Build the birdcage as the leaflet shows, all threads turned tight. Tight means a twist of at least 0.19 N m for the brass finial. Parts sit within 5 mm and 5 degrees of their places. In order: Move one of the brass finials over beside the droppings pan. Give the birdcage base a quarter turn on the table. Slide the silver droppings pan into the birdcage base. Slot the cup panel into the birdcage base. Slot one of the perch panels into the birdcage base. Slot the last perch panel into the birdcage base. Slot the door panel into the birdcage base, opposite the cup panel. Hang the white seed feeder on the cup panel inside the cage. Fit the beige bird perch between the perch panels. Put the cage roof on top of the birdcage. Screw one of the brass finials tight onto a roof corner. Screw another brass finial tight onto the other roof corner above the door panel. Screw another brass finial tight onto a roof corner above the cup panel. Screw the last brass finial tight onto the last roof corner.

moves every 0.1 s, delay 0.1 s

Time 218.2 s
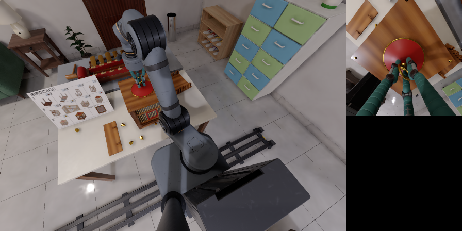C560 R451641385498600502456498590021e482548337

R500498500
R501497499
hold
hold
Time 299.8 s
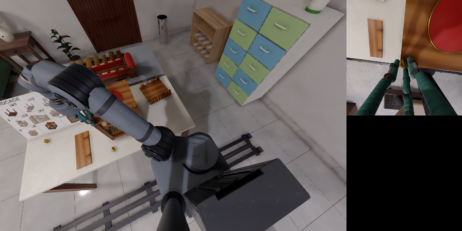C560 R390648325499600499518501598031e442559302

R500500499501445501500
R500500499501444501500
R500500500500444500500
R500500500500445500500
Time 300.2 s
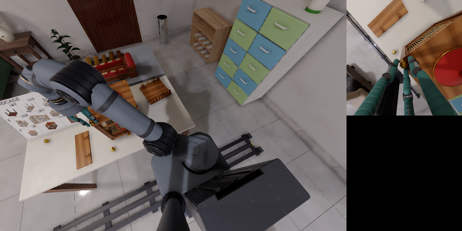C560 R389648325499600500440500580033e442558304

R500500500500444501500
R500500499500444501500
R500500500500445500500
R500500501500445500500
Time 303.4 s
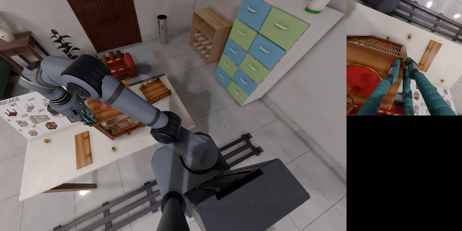C560 R390648325499600500482499402023e445559310

R499500502499559499500e496498493
R499500502500559500500
R499500502500560500500
R499500502500559500500
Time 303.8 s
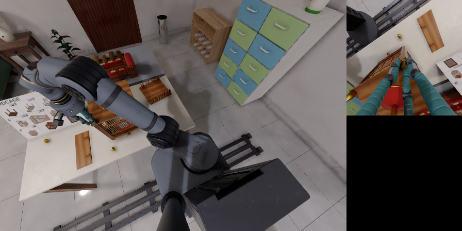C560 R390648325499600499413499451023e444558308

R499500502500559499500
R499500502500559499500
R499500502500559500500
R500500502500559500500
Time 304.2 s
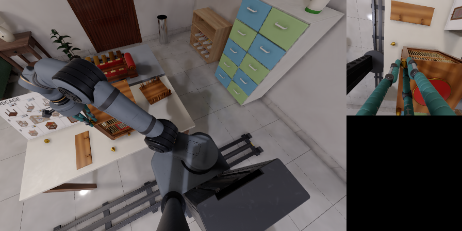C560 R389648324499600499407499537023e443558306

R500500502499559500500
R500500502499560499500
R500500502499560499500
R500500502500558499500
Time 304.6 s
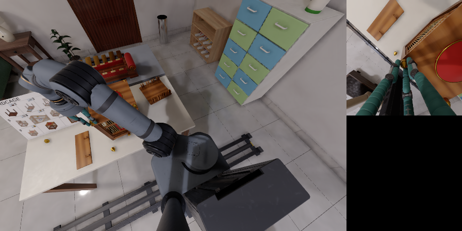C560 R389648324499600499470501595023e442558303

R500500502500553499500
R500500502500545499500
R500500502500526499500
hold
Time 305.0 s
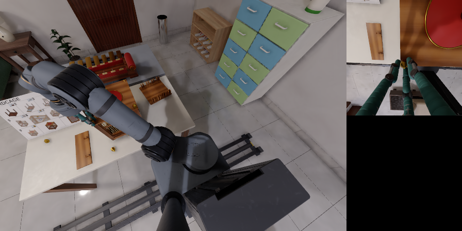C560 R389648325499600500540501592023e442559302

R500500501500501500500
R500500501500500500500
hold
R500500501500497500510
R500500501500482500500
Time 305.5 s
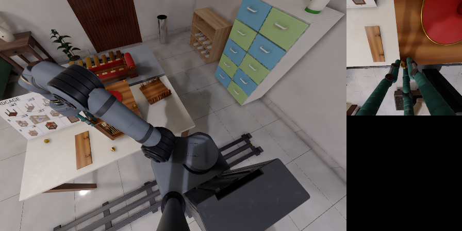C560 R389648325499600500543501590023e441559301

R500500501500465500500
R500500500500453500500
R500500499500447501500
R500500499500445501500
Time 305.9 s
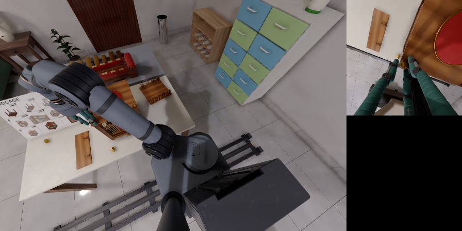C560 R389648325499600500489500599033e442559303

R501500500500444500500
R500500500500443500500
R500500500500444501500
R500500500500445501500
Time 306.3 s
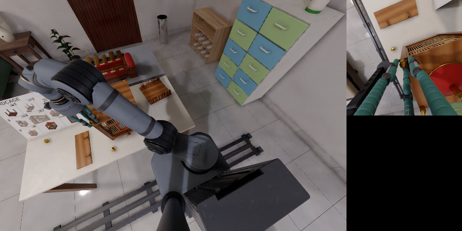C560 R389648325500600499419500558033e442559305

R500499500500444501500
R500500500500443501500
R500500500500443500500
R500500500501444500500
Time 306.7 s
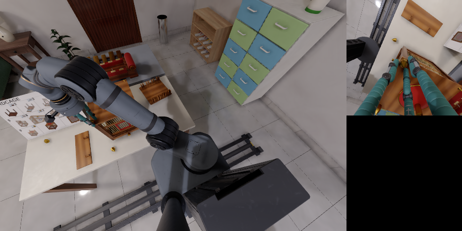C560 R389648325499600499402499478033e443558307

R500500500500444501500
R500500500500444501500
R500500501500445500500
R500500500500444500500
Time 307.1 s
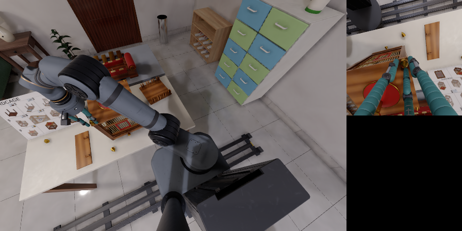C560 R389648325499600500451499413033e444558309

R500500499500443500500
R500500500500444501500
R500500501500444501500
R500500500501443500500
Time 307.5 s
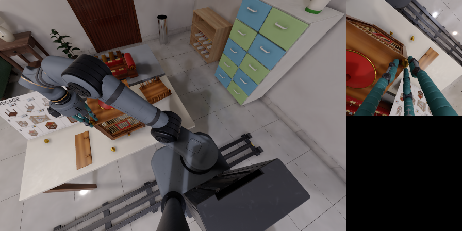C560 R389648325499600499532500405033e445559311

R500500499501443500500
R500500499500444500500
R500500500500445500500
R500500501500444501500
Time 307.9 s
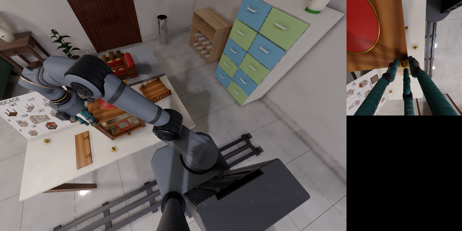C560 R389648325499600499592500461033e445560312

R500501500500444501500
R500500500501450500500
R500500500501461500480
R500500500500493500500
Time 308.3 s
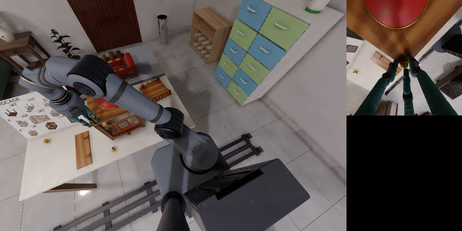C560 R389648325499600500593501537033e446561313

R500500501499526500500
R500500500500546500500
R500500501500555499500
R500500501499557499500
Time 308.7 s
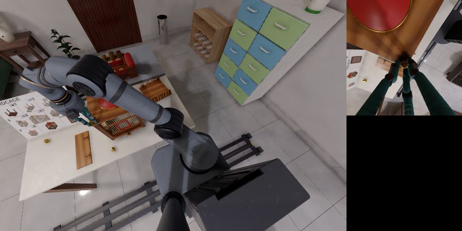C560 R389648325499600500600501497024e446561312

R500500501500558500500
R500500501500557500500
R500500501499557500500
R499500501499558500500
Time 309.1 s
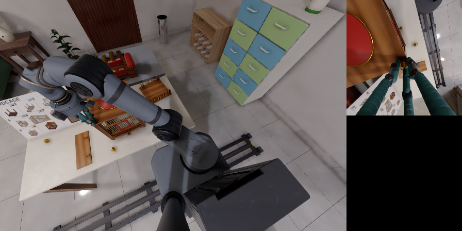C560 R389648325499600500563500423023e445560312

R499500501499557499500
R499500501499557500500
R499500501500557500500
R499500501500557500500
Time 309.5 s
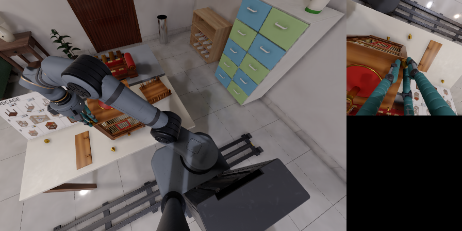C560 R390648325499600500483499401023e445559310

R499500501499558500500e497498494
R499500502499557500500
R499500502500557499500
R499500502500558499500
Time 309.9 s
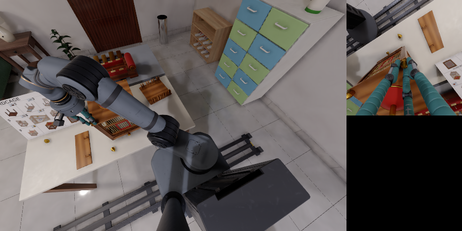C560 R390648325499600499414499448023e444558308

R499500502500557500500
R499500502500557500500
R499500502500557500500
R500500502499558500500
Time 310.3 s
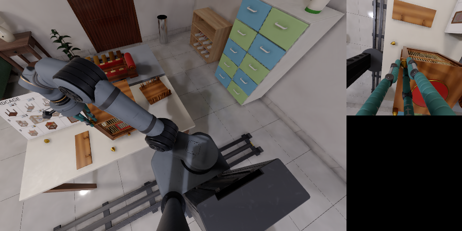C560 R389648324499600500405499531023e443558306

R500500502499557500500
R500500502499557499500
R500500502499557499500
R500500502500558499500
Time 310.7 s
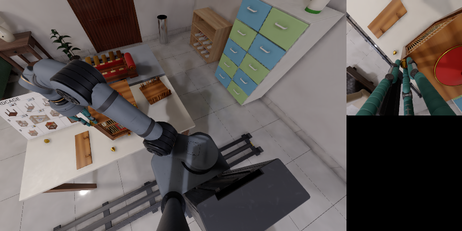C560 R389648325499600499461500592023e442558304

R500500502500557499500
R500500502500551499500
R500500502500542499500
R500500501500525499500
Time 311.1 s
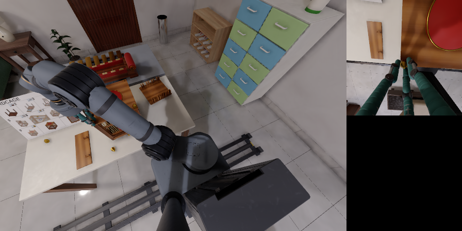C560 R389648325499600500538501592023e442559302

R500500501500509499500
hold
R500500501500500500500
hold
hold
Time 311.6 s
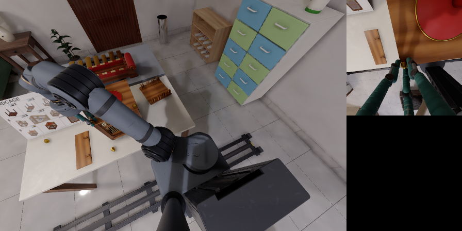C560 R389648325499600500552501585023e442559301

R500500501500481500510
R500500501500462500500
R500500501500449500500
R500500500500443500500
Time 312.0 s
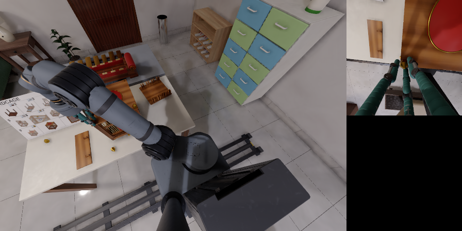C560 R389648325499600500518501598031e442559302

R500500499500442501500
R500500499500441501500
R500500500500441501500
R500500501501441501500
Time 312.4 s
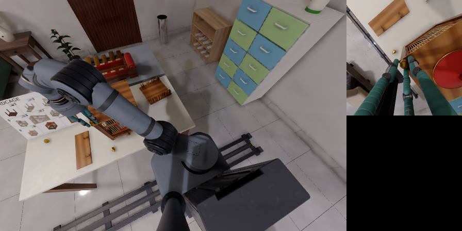C560 R389648325499600499436500577033e442558305

R500500500501441501500
R500499500500441500500
R500500500500442500500
R500501500500441500500
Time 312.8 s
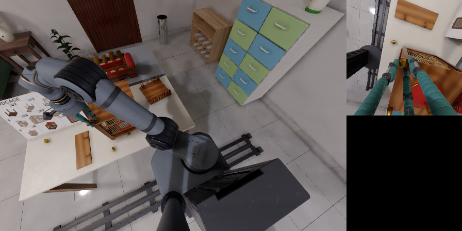C560 R389648325499600500400499499033e443558307

R500500500500441501500
R500499500500441501500
R500500500500441500500
R500500500500441500500
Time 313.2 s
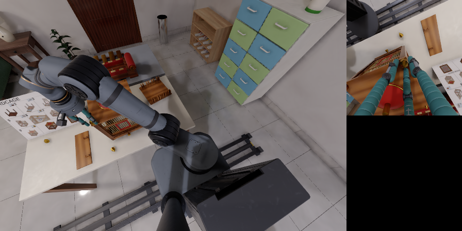C560 R389648325499600500436499423033e444559309

R500500500500441500500
R501500500500441500500
R500500500500441501500
R500500500500441501500
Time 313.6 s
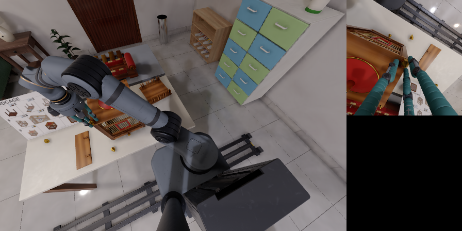C560 R389648325499600499519500402033e444560310

R500500500500441500500
R500500500501442500500
R500501500500447501500
R500500500500458501480
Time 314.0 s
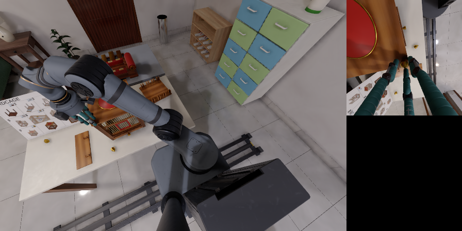C560 R389648325499600500587501451033e445560312

R500500500500491500500
R500500499500526499500
R500500499500547499500
R500500500500556500500
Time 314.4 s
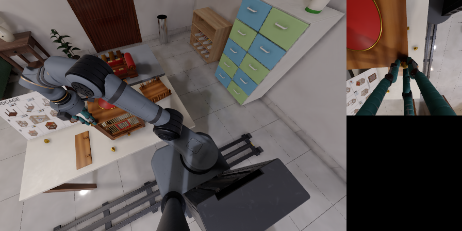C560 R389648325499600499586500449025e445560312

R500500501500558500500
R499500501499558500500
R499500501499558500500
R499500501499558500500
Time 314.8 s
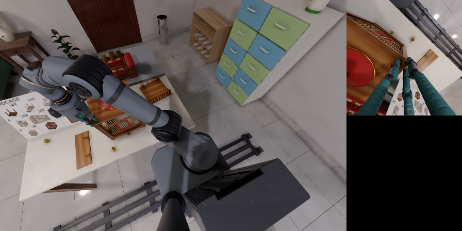C560 R389648325499600500517500401023e445560311

R499500501499558500500
R499500501499558500500e497498494
R499500501499558500500
R499500502499559499500
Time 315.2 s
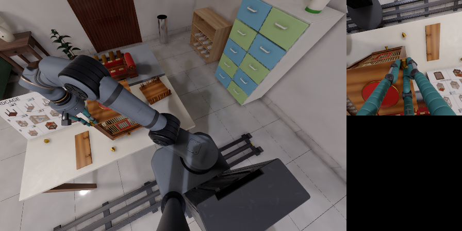C560 R389648324499600499436499423023e444559309

R499500502499558499500
R499500502500558500500
R499500502500558500500
R499500502500558500500
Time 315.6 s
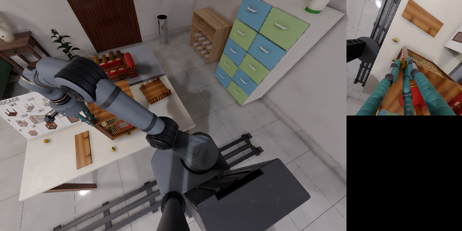C560 R389648324499600499400499499023e443558307

R499500502500558499500
R500500502500558499500
R500500502500559499500
R500500500500493500500
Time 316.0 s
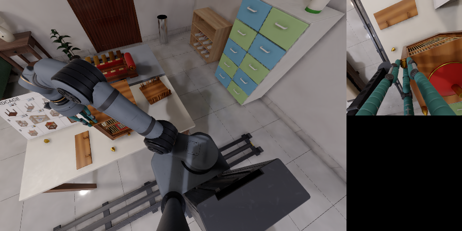C560 R389648324499600499434500575023e443558305

hold
hold
R499500500
hold
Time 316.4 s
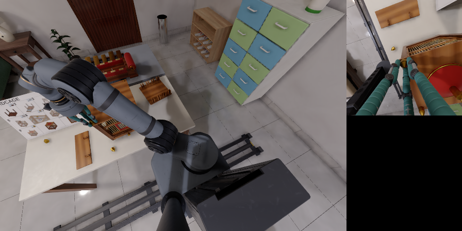C560 R390648324499600499423500564023e442558305

R499500500500499500516
hold
hold
hold
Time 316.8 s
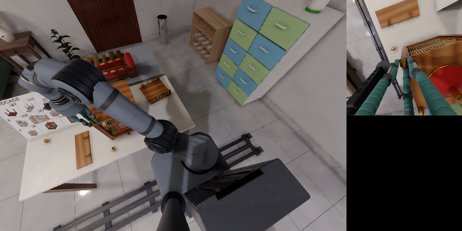C560 R389648324499600499423500563033e442558305

hold
hold
hold
R500496500
R500491500500500500506
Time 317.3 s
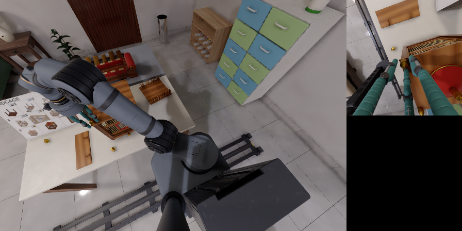C560 R389648324499600499423500563040e443558305

R501483498
R502477495500499500500
R505478484500495500500
R510484471500491500500
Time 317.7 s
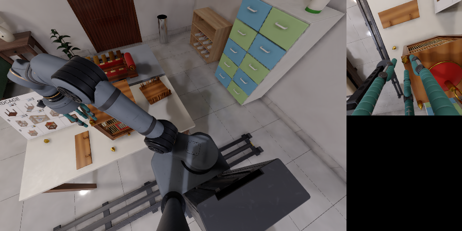C560 R390640323499600499422500562046e444556304

R514494457500487500500
R516504452500484499500
R514517458500482499500
R510530471500482500500
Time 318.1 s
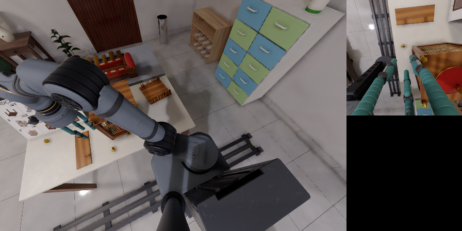C560 R396639305499600499410500545046e451550295

R505544486500482500500
R501554496500483499500
R498560502500483500500
R498562504500483500500
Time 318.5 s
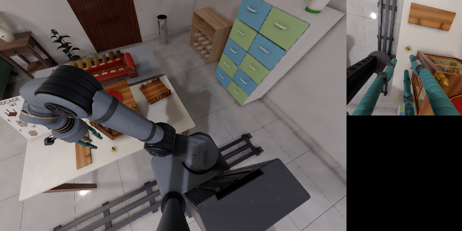C560 R397660299500600500402500519046e447552291

R498561504500483501500
R498562504500482501500
R498560505500483501500
R498556505500484501500
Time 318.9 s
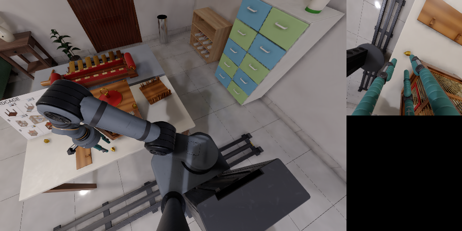C560 R397686300501600500400501492046e434565294

R498542504500488501500
R498527502500493501500
R498513501500497501500
R500504501500499501500
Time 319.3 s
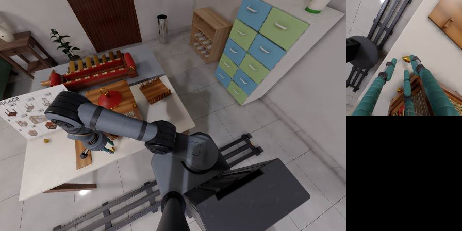C560 R396703301500600500403500477046e425577296

hold
hold
R500505500500499500500
R500512501
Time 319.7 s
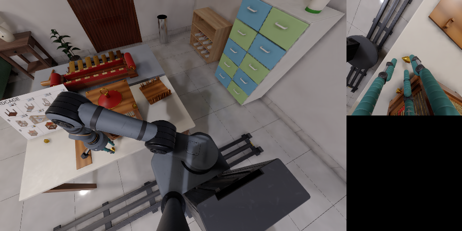C560 R396703302500600500403500477046e425578297

R500522501500498500500
R501528502500498500500
R501525501500498500500
R501516501500498501500
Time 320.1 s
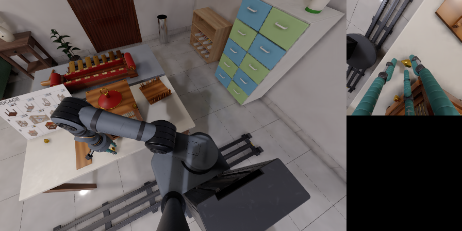C560 R396713302500600500403500474046e422585298

R500507500
R501502500
hold
R500500500500500500481
hold
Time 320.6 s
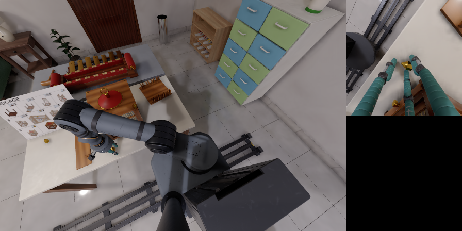C560 R396716302499600500404499472046e421589298

hold
hold
hold
hold
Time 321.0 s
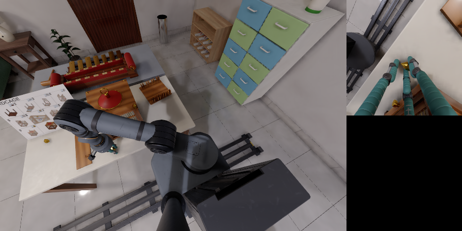C560 R396716302499600500404499472031e421589298

hold
R500500500500500500495
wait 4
R500497500
R500494500
R500488500
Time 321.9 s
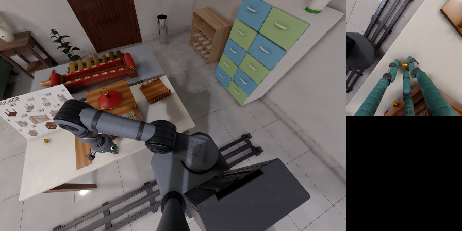C560 R397715302499600500404499472030e421588298

R501485497
R506485488
R511489477
R515494467
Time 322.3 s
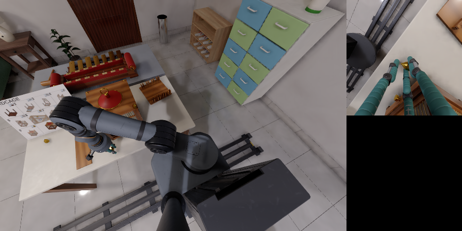C560 R398710300499600500404499472030e423583296

R517498463
R514499470500500499500
R509500481
R504500492
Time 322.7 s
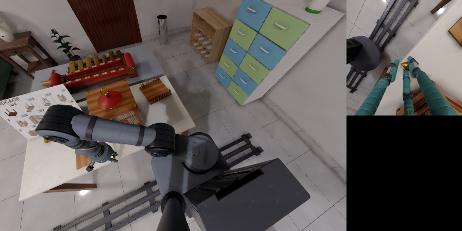C560 R404708287499600500404499472030e423579286

hold
R500500500
R500500500
hold
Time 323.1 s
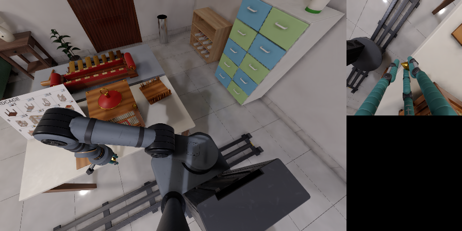C560 R405708284500600500404500472030e423579284

B500505500
B500514500
B500524500
B500534501
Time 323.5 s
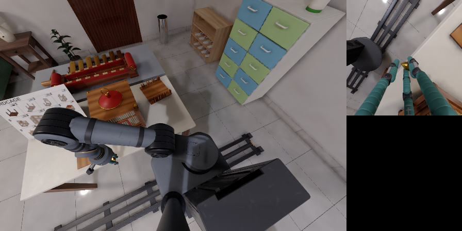C560 R404708284499600500404499473030e422579283

B500542501
B500550500
B499556500
B499562501
